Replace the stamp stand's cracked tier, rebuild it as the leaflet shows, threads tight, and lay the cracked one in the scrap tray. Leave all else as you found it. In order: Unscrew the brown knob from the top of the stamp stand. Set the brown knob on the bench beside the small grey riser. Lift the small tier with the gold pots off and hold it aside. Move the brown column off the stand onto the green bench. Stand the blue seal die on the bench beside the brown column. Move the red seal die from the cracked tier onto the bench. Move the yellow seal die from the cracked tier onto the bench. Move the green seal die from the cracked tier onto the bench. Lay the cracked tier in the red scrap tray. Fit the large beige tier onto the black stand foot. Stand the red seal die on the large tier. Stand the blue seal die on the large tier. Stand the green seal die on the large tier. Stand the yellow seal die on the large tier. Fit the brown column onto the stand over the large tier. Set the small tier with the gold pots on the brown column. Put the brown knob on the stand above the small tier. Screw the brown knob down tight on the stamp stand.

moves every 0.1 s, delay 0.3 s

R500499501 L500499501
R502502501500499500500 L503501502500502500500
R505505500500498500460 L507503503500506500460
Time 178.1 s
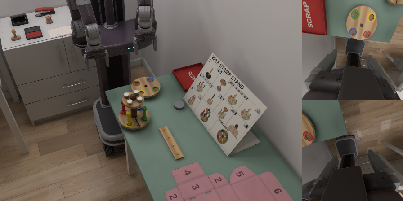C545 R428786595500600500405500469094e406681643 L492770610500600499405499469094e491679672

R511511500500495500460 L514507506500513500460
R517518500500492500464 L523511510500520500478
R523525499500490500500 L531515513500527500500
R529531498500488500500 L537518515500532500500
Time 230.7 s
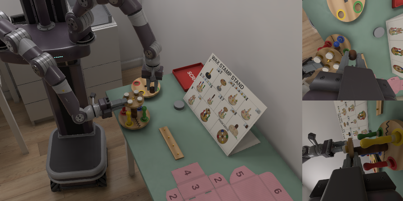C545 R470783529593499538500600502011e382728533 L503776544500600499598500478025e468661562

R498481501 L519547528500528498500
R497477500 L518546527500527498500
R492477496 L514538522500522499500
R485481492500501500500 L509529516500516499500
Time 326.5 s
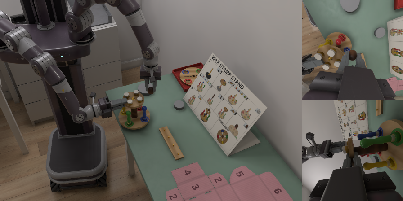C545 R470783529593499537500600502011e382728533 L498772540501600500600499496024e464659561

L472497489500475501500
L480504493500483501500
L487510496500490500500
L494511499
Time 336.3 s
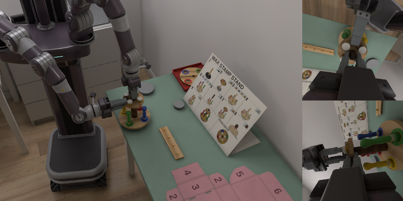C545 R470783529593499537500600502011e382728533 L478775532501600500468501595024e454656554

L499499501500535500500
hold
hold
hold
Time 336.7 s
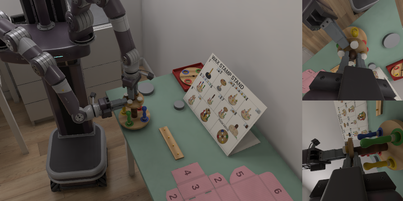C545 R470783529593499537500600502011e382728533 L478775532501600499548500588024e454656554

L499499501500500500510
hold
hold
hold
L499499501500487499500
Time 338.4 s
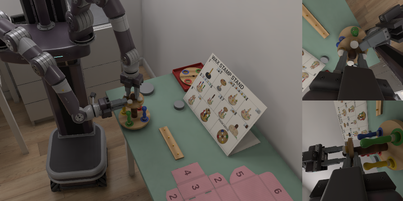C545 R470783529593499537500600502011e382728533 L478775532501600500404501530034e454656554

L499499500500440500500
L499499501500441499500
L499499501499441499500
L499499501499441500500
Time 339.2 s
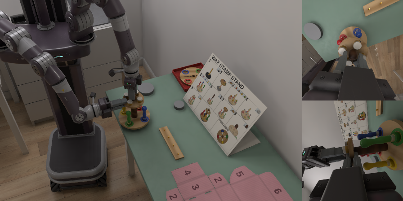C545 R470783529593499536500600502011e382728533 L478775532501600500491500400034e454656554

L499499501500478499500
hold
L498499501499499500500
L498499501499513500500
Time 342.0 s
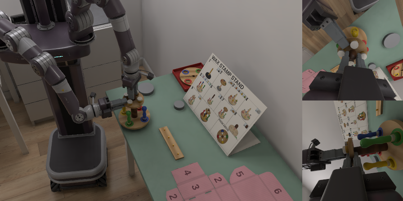C545 R470783529593499536500600502011e382728533 L478775532501600499547500588024e454656554

hold
hold
hold
L499498501500495500500
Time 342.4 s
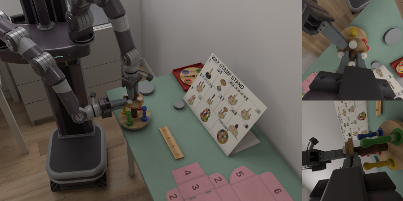C545 R470783529593499536500600502011e382728533 L478775532501600499552500585034e454656554

L499497501500475500500
L499497501500453500500
L499498501500443499500
L499499500500441499500
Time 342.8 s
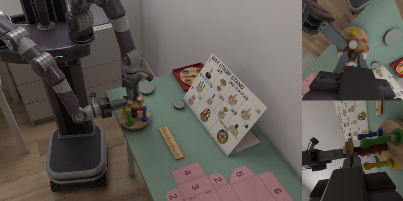C545 R470783529593499537500600502011e382728533 L478775532501600499550500587034e454656554

L499499500500440500500
L499499501500440500500
L499499501500440500500
L499499501499441500500
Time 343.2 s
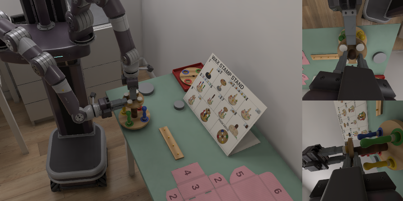C545 R470783529593499536500600502011e382728533 L478775532501600500485501599034e454656554

L499499501499441499500
L499499501500441500500
L499498500500441500500
L499499500500440500500
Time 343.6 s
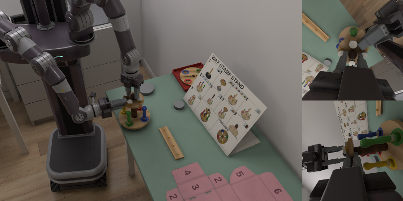C545 R470783529593499537500600502011e382728533 L478775532501600499408501540034e454656554

L498499501500441500500
L499499501499441500500
L499499501499441499500
L499499501500441500500
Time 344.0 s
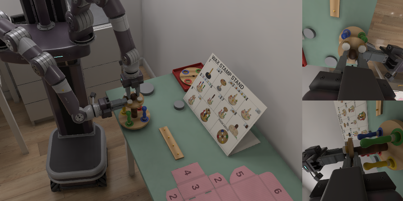C545 R470783529593499536500600502011e382728533 L478775532501600500411501454034e454656554

L499500500500441500500
L499501500500440500500
L499500501499440499500
L499499501499445499466
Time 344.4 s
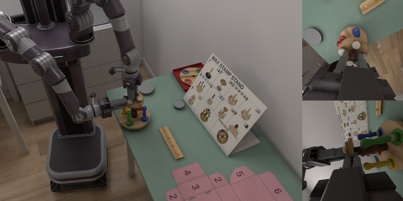C545 R470783529593499536500600502011e382728533 L478775532501600500480500402034e454656554

L499499501500466500500
L498499501500488500500
hold
L498499501500504500500
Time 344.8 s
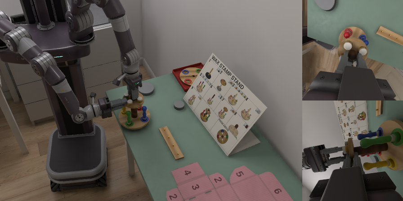C545 R470783529593499536500600502011e382728533 L479775532501600499563499422025e454656554

L498499501500525500500
L498499501500547500500
L498499501500558501500
L498499501501560501500
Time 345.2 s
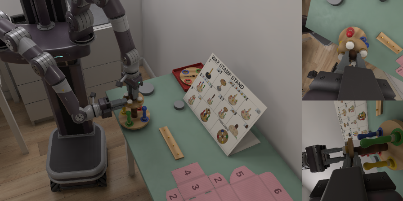C545 R470783529593499537500600502011e382728533 L479775532501600500569499428024e454656554

L498499501501560500500
L498499501501559500500
L498499502501559500500
L498499502500560500500
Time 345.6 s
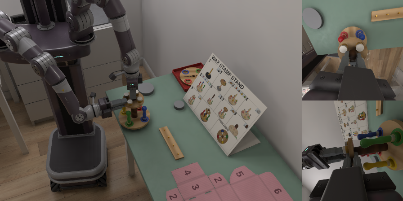C545 R470783529593499537500600502011e382728533 L479775532501600499497499400024e454656554

L498499502500560500500
L498499502501560500500
L499499502502559500500
L499499502501559500500
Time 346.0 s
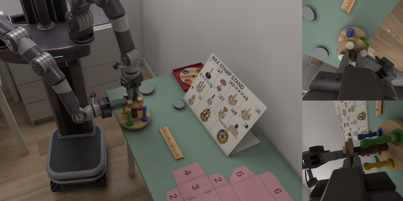C545 R470783529593499537500600502011e382728533 L479775532501600499428501431024e454656554

L499499502501559500500
L499499502501560500500
L499499502501560500500
L499499502500560500500
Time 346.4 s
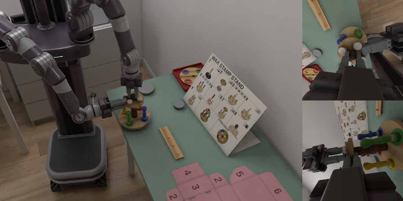C545 R470783529593499537500600502011e382728533 L478775532501600499401501513024e454656554

L499499502500559500500
L499499502501559500500
L499499501501559500500
L499499501500555500500
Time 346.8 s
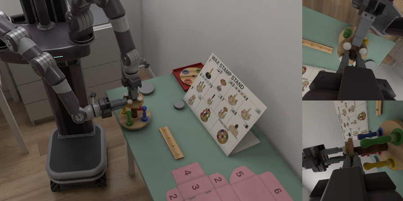C545 R470783529593499537500600502011e382728533 L478775532501600499458501591024e454656554

L499499501500535500500
hold
L499499501500502500500
hold
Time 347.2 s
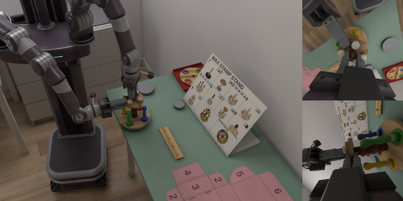C545 R470783529593499536500600502011e382728533 L478775532501600500533500594024e454656554

hold
L499499501500500500511
hold
hold
hold
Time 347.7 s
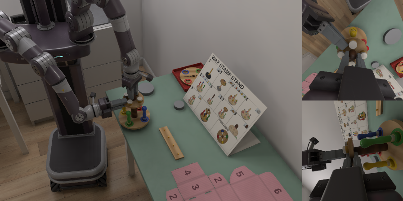C545 R470783529593499536500600502011e382728533 L478775532501600500552500585024e454656554

L499499501500496499500
L499498501500475499500
L499497501499453500500
L499497500499443500500
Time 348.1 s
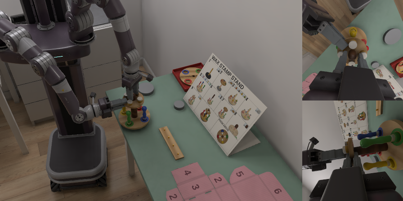C545 R470783529593499536500600502011e382728533 L478775532501600500551500586035e454656554

L499498501500441500500
L499499501500441500500
L499499501500440500500
L499499500500441500500
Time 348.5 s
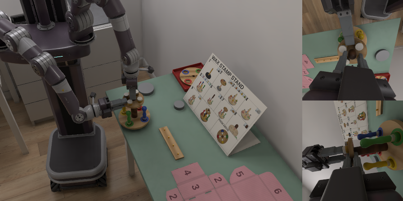C545 R470783529593499536500600502011e382728533 L478775532501600499485501599035e454656554

L499499500500441499500
L499499501500441499500
L499499501499441500500
L499499501499440500500
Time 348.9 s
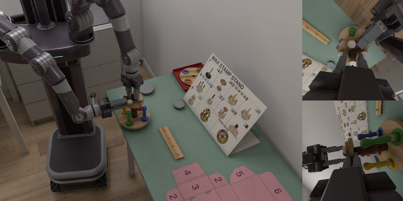C545 R470783529593499536500600502011e382728533 L478775532501600500414501550035e454656554

L499499501500441500500
L499499500500441500500
L499499500500440500500
L498499501499441500500
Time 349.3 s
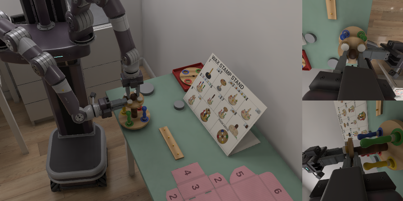C545 R470783529593499536500600502011e382728533 L478775532501600499407501464035e454656554

L499499501499441499500
L499499501500440500500
L499500501500441500500
L499500501500441500500
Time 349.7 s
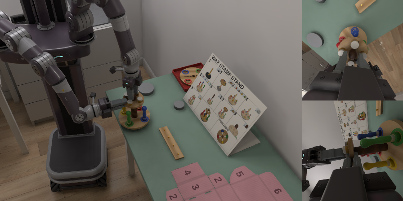C545 R470783529593499537500600502011e382728533 L478775532501600499470500405035e454656554

L499500500499445499465
L499499500499465499500
L498499501500487500500
hold
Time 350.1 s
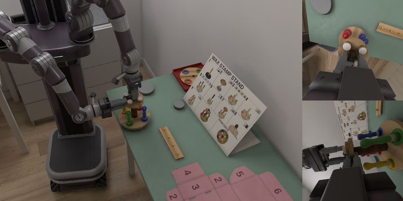C545 R470783529593499536500600502011e382728533 L478775532501600500545500411035e454656554

L498499501500505500500
L498499501500526500500
L498499501500547500500
L498499501500557500500
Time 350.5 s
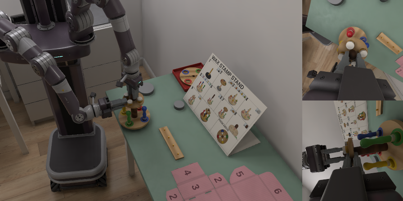C545 R470783529593499537500600502011e382728533 L479775532501600500570499429024e454656554

L498499501501560500500
L498499501501560501500
L498499501501559501500
L498499502500559500500
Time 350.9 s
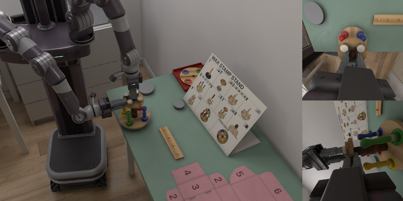C545 R470783529593499537500600502011e382728533 L479775532502600499520499402024e454656554

L498499502500559500500
L498499502501559500500
L499499502501560500500
L499499502501560500500
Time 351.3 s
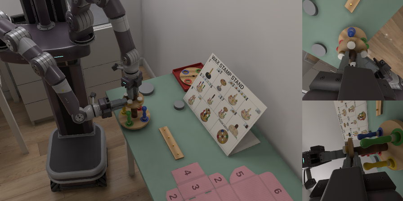C545 R470783529593499537500600502011e382728533 L479775532501600499428500431024e454656554

L499499502501559500500
L499499502501559500500
L499499502501560500500
L499499502500560500500
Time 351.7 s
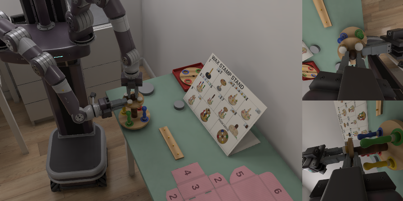C545 R470783529593499537500600502011e382728533 L478776532501600499401501513024e454656554

L499499502500559500500
L499499502500559499500
L499499501500559499500
L499499501501560500500
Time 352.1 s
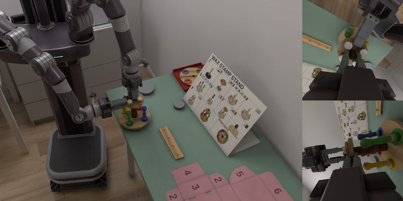C545 R470783529593499537500600502011e382728533 L478776532500600499439501579024e454656554

L499499501501555500500
L499499501500535500500
hold
hold
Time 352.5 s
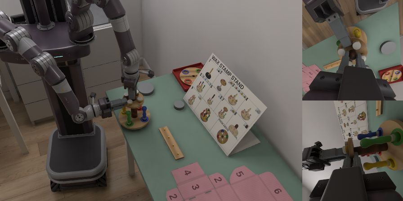C545 R470783529593499536500600502011e382728533 L478776532501600500523500597024e454656554

L499499501500500500500
hold
L499499501500500500511
hold
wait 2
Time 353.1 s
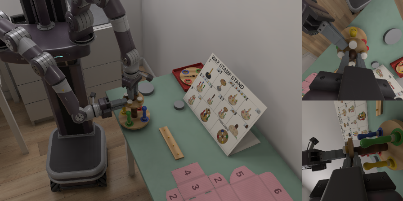C545 R470783529593499536500600502011e382728533 L478776532501600500552500585024e454656554

L499498501500496500500
L499497501500475500500
L499497501500453499500
L499498501500443499500
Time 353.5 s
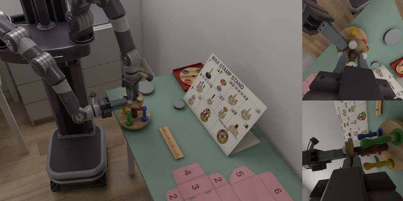C545 R470783529593499536500600502011e382728533 L478776532501600500552500585035e454656554

L499499500499441500500
L499499500499440500500
L499499501500441500500
L499499501500441500500
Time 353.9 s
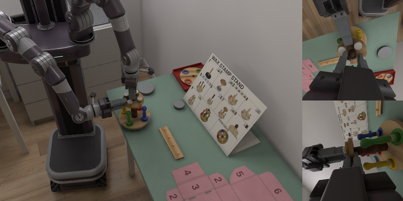C545 R470783529593499536500600502011e382728533 L478775532501600500497500600035e454656554

L499499501500441500500
L499498501500441500500
L499498500500441499500
L499499500500440499500
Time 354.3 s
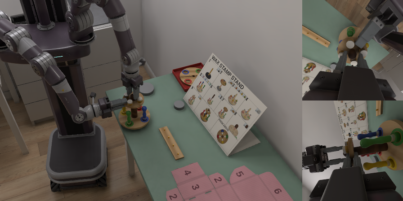C545 R470783529593499536500600502011e382728533 L478775532501600499420501560035e454656554

L499499501499440500500
L499499501499441500500
L499499501500441500500
L498500501500440500500
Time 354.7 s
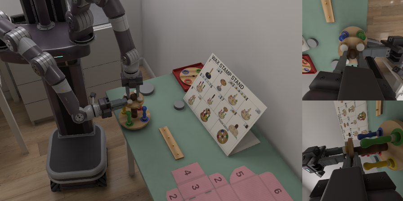C545 R470783529593499536500600502011e382728533 L478775532501600500401501486035e453656554

L499501501499441500500
L499500500499441500500
L499499500500445500465
L499499501500465500500
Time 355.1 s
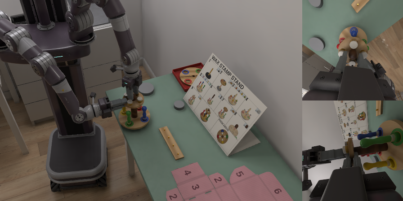C545 R470783529593499536500600502011e382728533 L478775532501600500460500409035e453656554

hold
hold
L499499501500504500500
L499499501500525500500
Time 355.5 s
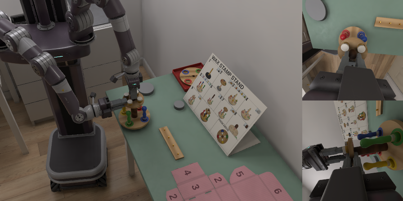C545 R470783529593499536500600502011e382728533 L478775532501600500532499405024e454656554

L499499501500547500500
L499499501500558500500
L499499501500559500500
L499499501500559499500
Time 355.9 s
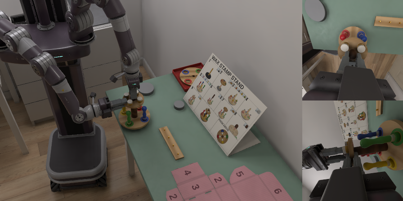C545 R470783529593499536500600502011e382728533 L478775532501600499518499402023e454656554

L499499501501559499500
L499500502501560500500
L499500502501560500500
L499500502500559500500
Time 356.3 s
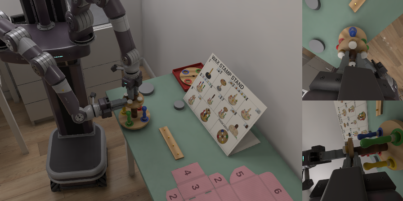C545 R470783529593499537500600502011e382728533 L478775532501600499436500423023e454656555

L499500501501559500500
L499500501501559500500
L499501501500560500500
L499501501500560500500
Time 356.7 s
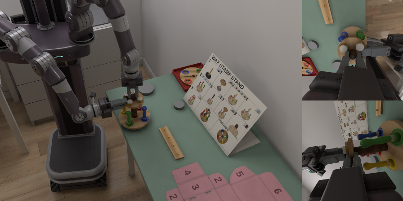C545 R470783529593500536500600501011e382728534 L478775532501600499400501502023e454656554

L499501501500560499500
L499502501500560500500
L498502501500560500500
L498503501500560500500
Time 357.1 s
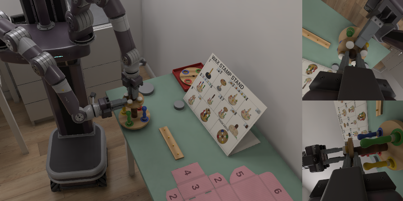C545 R470783529593500536500600501011e382728534 L478775532501600500438501579023e454656554

L498503501501556500500
L499503501501536500500
L499504502500513500500
hold
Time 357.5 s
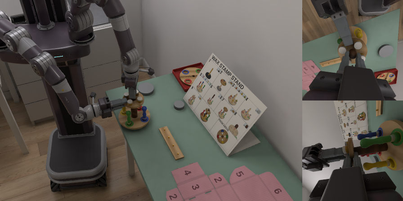C545 R470783529593500536500600501011e382728534 L478775532501600499522501597023e454656554

L498504502
R499499500500500500514 L498503502500500501520
L498502502
L498499501
